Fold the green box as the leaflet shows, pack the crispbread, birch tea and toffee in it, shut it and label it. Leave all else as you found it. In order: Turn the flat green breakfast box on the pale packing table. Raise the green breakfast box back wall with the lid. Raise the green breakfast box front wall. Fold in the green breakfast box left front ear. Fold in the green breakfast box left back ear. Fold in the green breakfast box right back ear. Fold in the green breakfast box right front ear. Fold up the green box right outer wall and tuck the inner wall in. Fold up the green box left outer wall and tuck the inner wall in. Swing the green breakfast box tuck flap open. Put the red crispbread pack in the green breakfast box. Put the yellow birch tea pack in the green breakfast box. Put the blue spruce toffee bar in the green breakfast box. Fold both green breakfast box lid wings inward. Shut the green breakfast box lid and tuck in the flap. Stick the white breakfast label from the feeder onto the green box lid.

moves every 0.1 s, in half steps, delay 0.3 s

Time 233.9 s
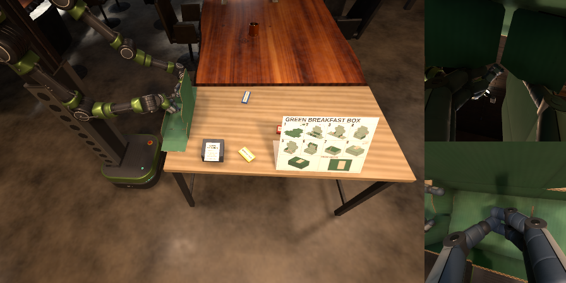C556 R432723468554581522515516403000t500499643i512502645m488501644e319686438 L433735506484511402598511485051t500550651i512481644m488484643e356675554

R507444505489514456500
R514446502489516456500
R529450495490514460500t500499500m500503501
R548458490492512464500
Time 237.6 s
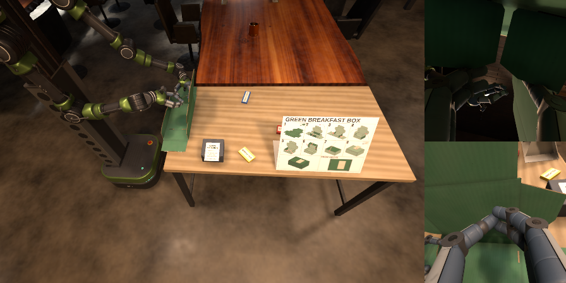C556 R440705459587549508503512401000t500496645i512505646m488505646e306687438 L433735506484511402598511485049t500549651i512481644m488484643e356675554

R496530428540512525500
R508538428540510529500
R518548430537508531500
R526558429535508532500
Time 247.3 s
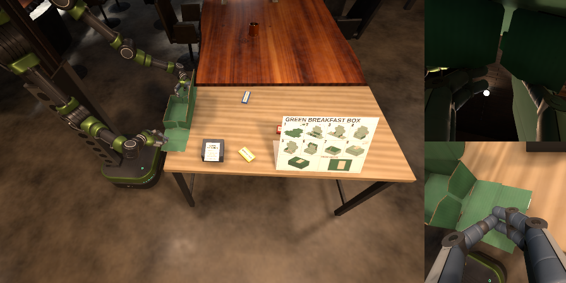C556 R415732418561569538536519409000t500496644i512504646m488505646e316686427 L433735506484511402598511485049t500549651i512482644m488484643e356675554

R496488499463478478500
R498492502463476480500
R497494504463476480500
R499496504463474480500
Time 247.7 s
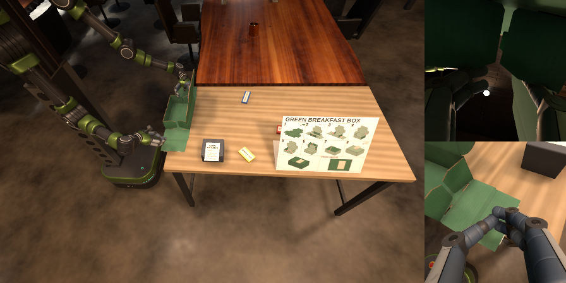C556 R414729416568567530547492412000t500496644i512504646m488505646e312686430 L433735506484511402598511485049t500549651i512482644m488484643e356675554

R501498506463474480500
R503500509463474482500
R502500511463472482500
R504502511462472484500
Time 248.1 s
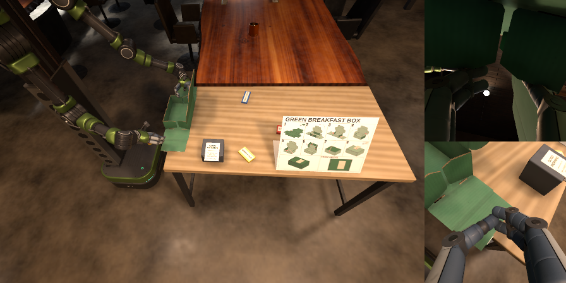C556 R413728416571565526555471422000t500496644i512504646m488505646e310687432 L433735506484511402598511485049t500549651i512482644m488484643e356675554

R504502513464472484500
R504504513464472484500
R504502513464472484500
R504502511462470486500
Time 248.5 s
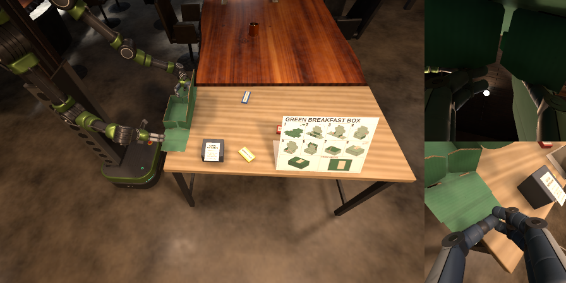C556 R414727417574562524562449440000t500496644i512504646m488505646e307687434 L433735506484511402598511485049t500549651i512482644m488484643e356675554

R504502511462470486500
R503502509464470486500
R503502509464470486500
R503500509464470488500
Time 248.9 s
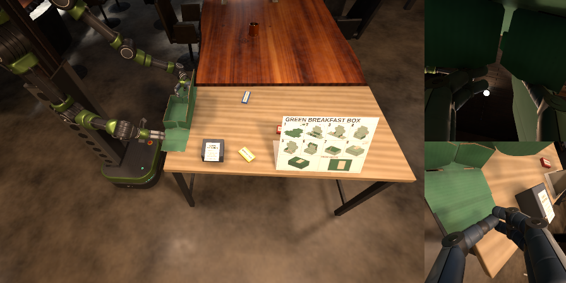C556 R414728419576560524564433463000t500496644i512504646m488505646e305687435 L433735506484511402598511485049t500549651i512482644m488484643e356675554

R501498508464470488500
R501498508464470488500
R501498506464470488500
R501498506464470488500
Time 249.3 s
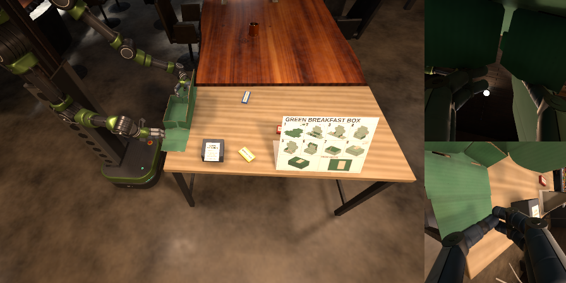C556 R414728421577559525562422494000t500496644i512504646m488505646e302688437 L433735506484511402598511485049t500549651i512482644m488484643e356675554

R501498506464470488500
R499496506462470487500
R499496504461470489500
R500492502461470489500
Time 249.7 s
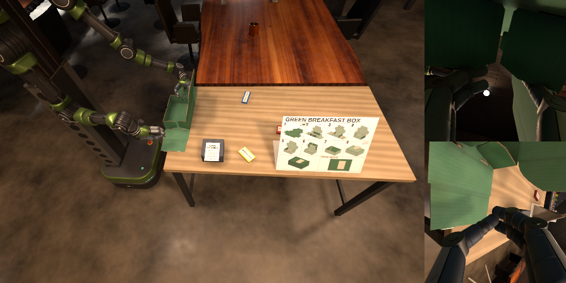C556 R414727422577559526555419522000t500496644i512504646m488505646e299688438 L433735506484511402598511485049t500549651i512482644m488484643e356675554

R498492502463470492500
R498490502463470494500
R498490502463470494500
R498488500463470494500
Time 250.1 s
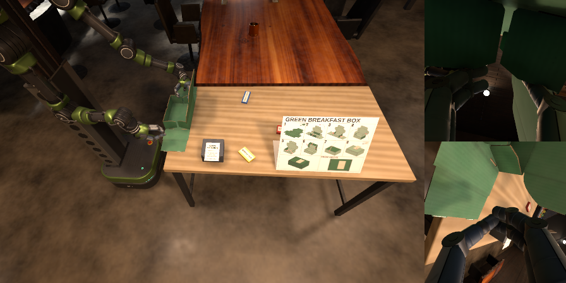C556 R413726423576560526545423545000t500496644i512504646m488505646e297688439 L433735506484511402598511485049t500549651i512482644m488484643e356675554

R496488499463470494500
R496488499461470493500
R496488499461470493500
R498488500461470493500
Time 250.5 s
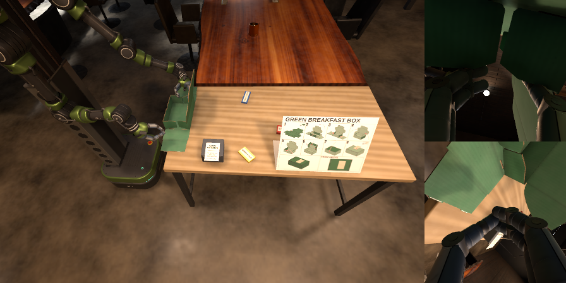C556 R413724423574562526532434568000t500496644i512504646m488505646e294687439 L433735506484511402598511485049t500549651i512482644m488484643e356675554

R498488502462470496500
R498488502462470496500
R498488500462470498500
R500486500460470497500
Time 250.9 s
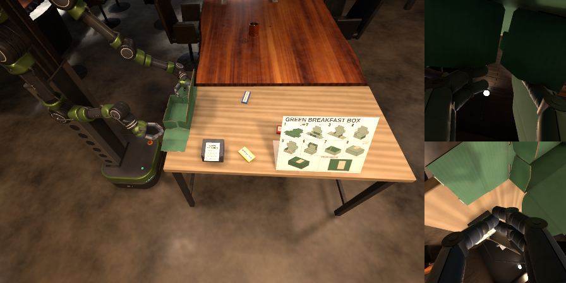C556 R411722422571565524516451586000t500496644i512504646m488505646e291687440 L433735506484511402598511485049t500549651i512482644m488484643e356675554

R500486500460472499500
R500488502459472501500
R500488502461472502500
R502488502461470502500
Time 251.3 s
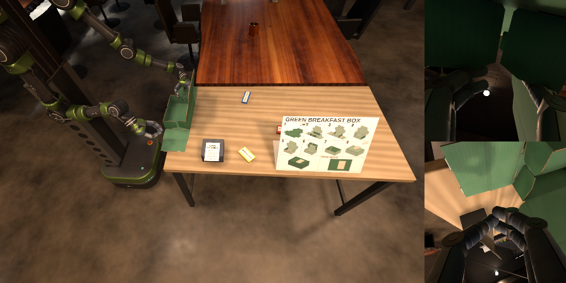C556 R411720422569569522499472596000t500496644i512504646m488505646e288687440 L433735506484511402598511485049t500549651i512482644m488484643e356675554

R502488502461472502500
R503490505461472502500
R504494503473480502500
R504498501486490502500
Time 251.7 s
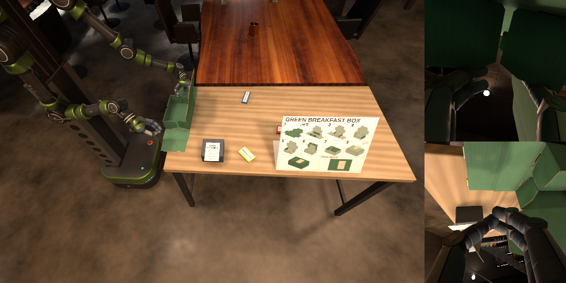C556 R410717422565574516482494598000t500496644i512504646m488505646e286687439 L433735506484511402598511485049t500549651i512482644m488484643e356675554

hold
hold
hold
R505500505488490502500
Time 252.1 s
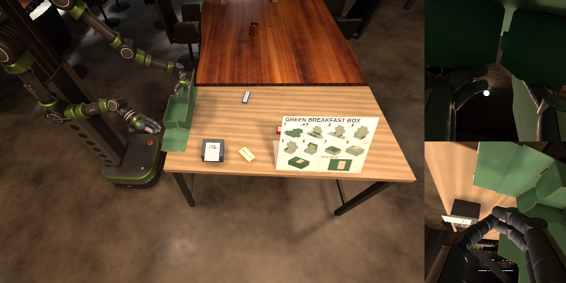C556 R410716423562577511470511595000t500496644i512504646m488505646e285687439 L433735506484511402598511485049t500549651i512482644m488484643e356675554

R507498509475480504500
R510498514464474506500
R513500516462472508500
R517502519460470508500
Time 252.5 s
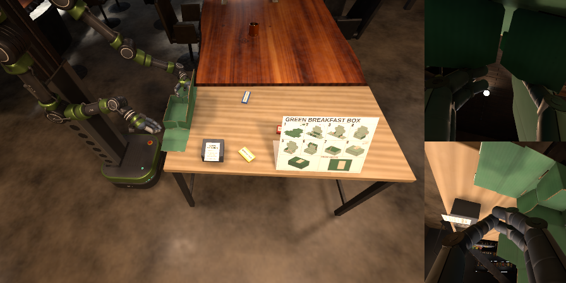C556 R410716423561579509465517592000t500496644i512504646m488505646e285687439 L433735506484511402598511485049t500549651i512482644m488484643e356675554

R519504521462470510500
R520506524462470510500
R520508526462472512500
R521512532462470512500
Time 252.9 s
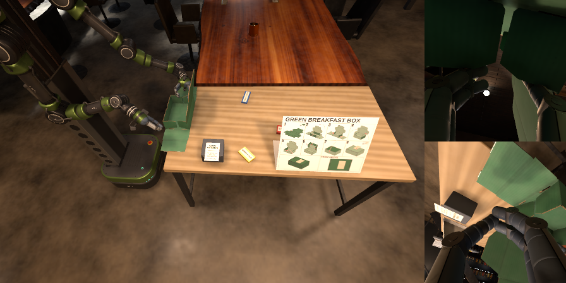C556 R412716426557582500450534579000t500496644i512504646m488505646e287687438 L433735506484511402598511485049t500549651i512482644m488484643e356675554

R522514540463470514500
R526520551465470514500
R528524562465470516500
R529528570466470519500
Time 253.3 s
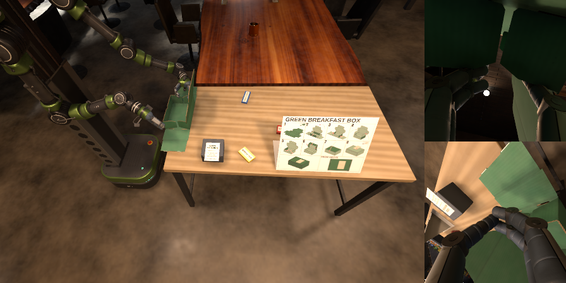C556 R415717431551585491435546560000t500496644i512504646m488505646e290687437 L433735506484511402598511485049t500549651i512482644m488484643e356675554

R530530576466470521500
R532532578468468521500
R531532580468468521500
R531532580468468521500
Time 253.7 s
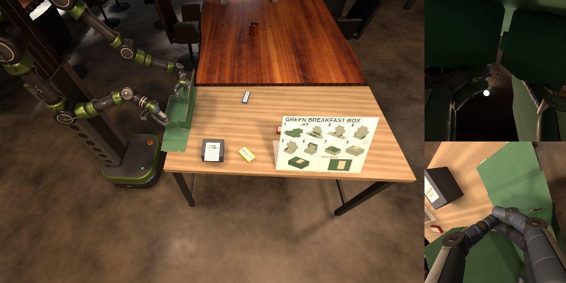C556 R420721442545587481421549538000t500496644i512504646m488505646e298688438 L433735506484511402598511485049t500549651i512482644m488484643e356675554

R529534580468470521500
R530540578468470519500
R528550574470472519500
R521564554477478514500
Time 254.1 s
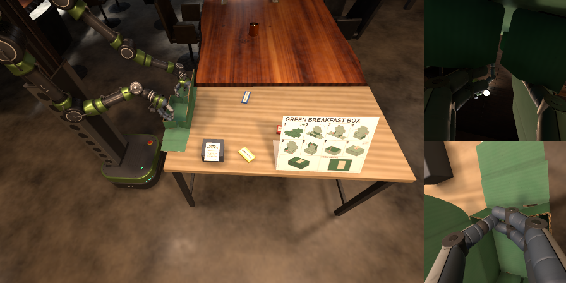C556 R424727455538588472411543513000t500496644i512504646m488505646e308687441 L433735506484511402598511485049t500549651i512482644m488484643e356675554

R513574531
R506568501495494503500
R501550482
R497528467
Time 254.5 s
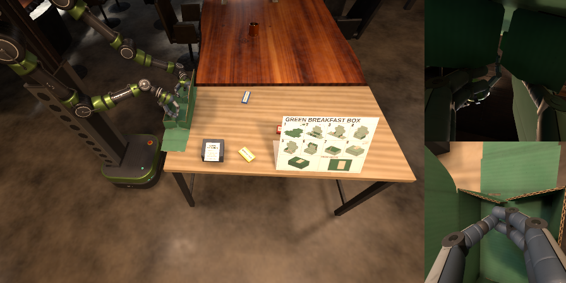C556 R428736465535586463407535495000t500496644i512504646m488505646e316686446 L433735506484511402598511485049t500549651i512482644m488484643e356675554

R496512463
R498492473
R502472486t500503499
R503444494
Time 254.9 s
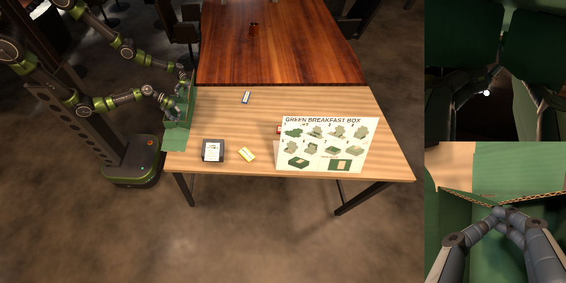C556 R428743461535586463407535494000t500496644i512504646m488505646e315686446 L433735506484511402598511485049t500549651i512482644m488484643e356675554

R503424496t500503500
R502438498t500501500
R500466498i500498499
Rt500500499m500498500
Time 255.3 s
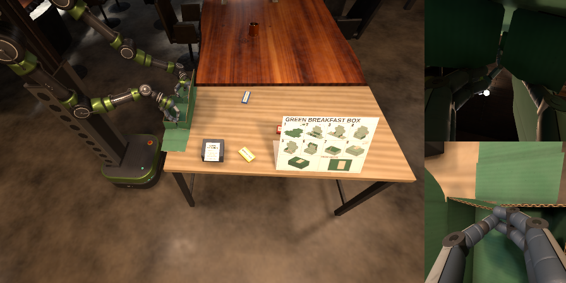C556 R427735459535586464407535494000t500497645i512505646m488505646e313686444 L433735506484511402598511485049t500549651i512482644m488484643e356675554

hold
Rt500501499
Rm500498499
R497492493505502497500t500499500i500501500m500501499
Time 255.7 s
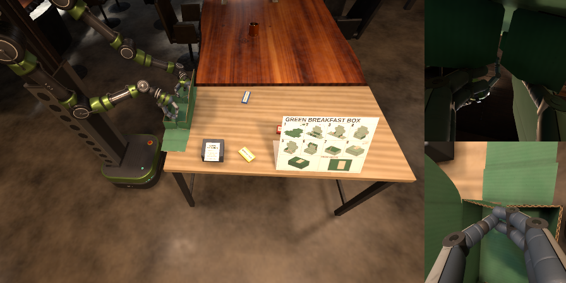C556 R427731459535586464407535494000t500496644i512505646m488505647e313686444 L433735506484511402598511485049t500549651i512482644m488484643e356675554

R489478480514508488500t500487502i500512501m500513501
R479468466526512480500t500477502i500525501m500525501
R476466460531516475500t500474500i500521500m500521500
R477472456533518473500t500480499i500519499m500518499
R481482456533520471500
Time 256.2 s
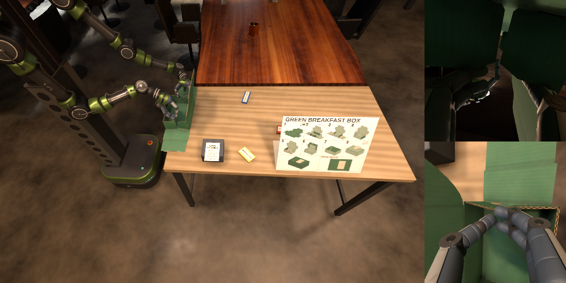C556 R426728457537587467408539498005t500489646i512511647m488511647e311687443 L433735506484511402598511485049t500549651i512482644m488484643e356675554

R487492455533520471500i500506500
R491502458535520471500m500503500
R493506458535518471500
R493508458535518471500
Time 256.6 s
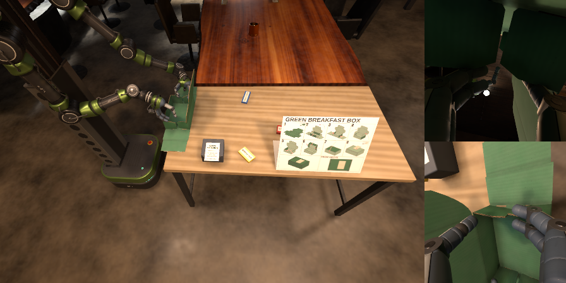C556 R422724449550584480417553519051t500465645i512533646m488533646e298688438 L433735506484511402598511485049t500549651i512482644m488484643e356675554

R493510458533518471500
R493510458533520471500
R492510460533520471500
R492510460535520471500
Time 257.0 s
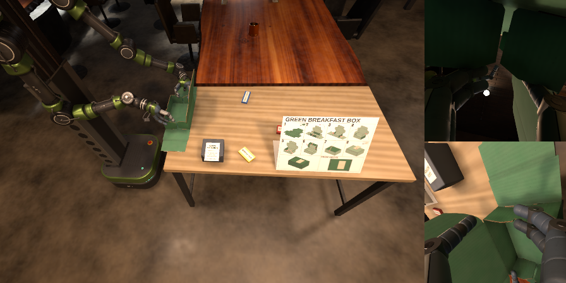C556 R421724442562578491430560539052t500465645i512534647m488534646e290687436 L433735506484511402598511485049t500549651i512482644m488484643e356675554

R492510460535518471500
R493510458535518471500
R495510459533520471500
R494508461533520471500
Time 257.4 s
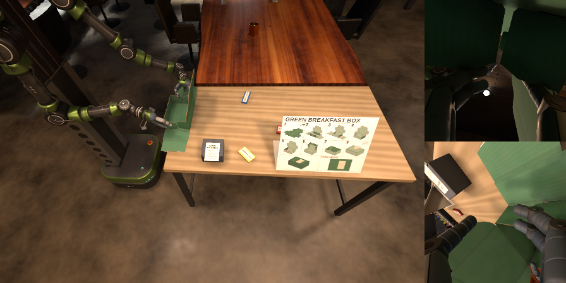C556 R419725435574567498446561558052t500465645i512534647m488534646e284686436 L433735506484511402598511485049t500549651i512482644m488484643e356675554

R494510461535520471500
R494510461535518471500
R494510461535518471500
R494510461535520471500
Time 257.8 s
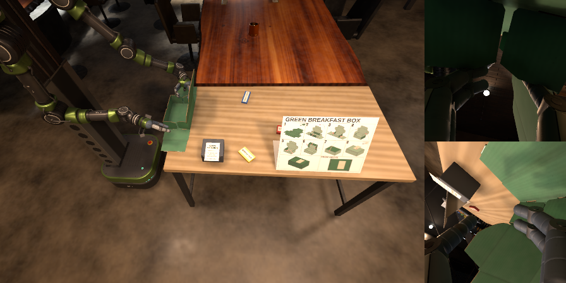C556 R418726429584554501463555575052t500465645i512534647m488534646e281686437 L433735506484511402598511485049t500549651i512482644m488484643e356675554

R494508463535520471500
R496510465533518471500
R497508471544522477500
R499506482569528487500
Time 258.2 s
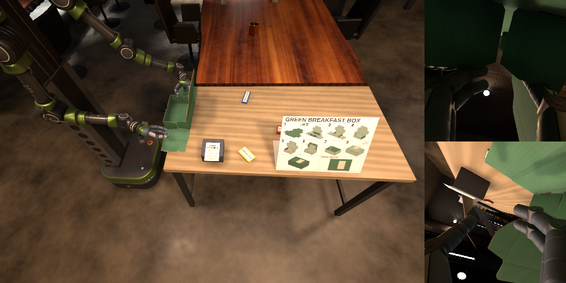C556 R417727423591541502478545587052t500465645i512534647m488534646e281686438 L433735506484511402598511485049t500549651i512482644m488484643e356675554

R501502492592532495500
R502502498608534500500
R504502503615534501500
R504502503622536500500
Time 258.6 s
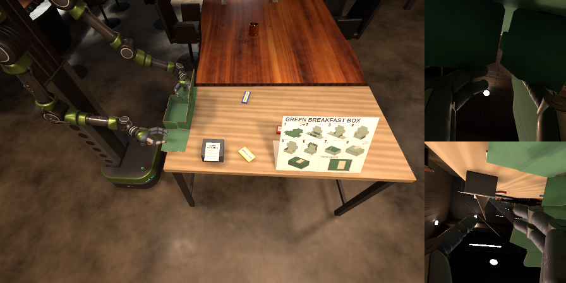C556 R416728418596529499498511599052t500465645i512534647m488534646e281686439 L433735506484511402598511485049t500549651i512482644m488484643e356675554

R503502505624536500500
R503502505626538501500
R503502505626536501500
R503502505626536499500
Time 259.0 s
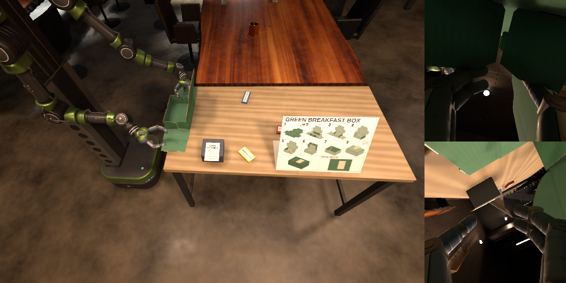C556 R416728417596529498518445582052t500465645i512534647m488534646e282686440 L433735506484511402598511485049t500549651i512482644m488484643e356675554

R503500505626536499500
R506498503626538499500
R506498503628538499500
R504500503628536499500
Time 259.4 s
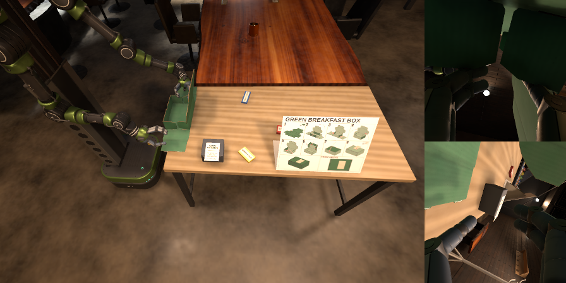C556 R416729418596529498529406520052t500465645i512534647m488534646e285686442 L433735506484511402598511485049t500549651i512482644m488484643e356675554

R504500503626536499500
R504500501626536499500
R504500501626538499500
R502500500626538499500
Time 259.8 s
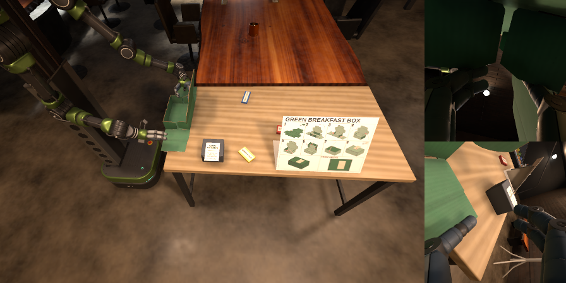C556 R416728418596529499524420445052t500465645i512534647m488534646e289687443 L433735506484511402598511485049t500549651i512482644m488484643e356675554

R502500500626538499500
R502500500624538498500
R498506500616534497500
R476530500580524497500
